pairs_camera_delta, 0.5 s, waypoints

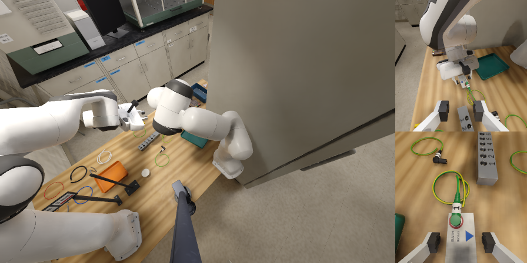R -197 -54 1031, -39 87 31, -83 -48 28, 60. L -328 -99 807, 71 -16 68, 56 72 -42, 34. Camera 897, 0 -50 -86

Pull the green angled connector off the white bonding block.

R: position x=-4 y=+12 z=+10 rotation rx=-0.3 ry=+0.2 rz=+0.4 grip=+1 | L: position x=+0 y=-1 z=+0
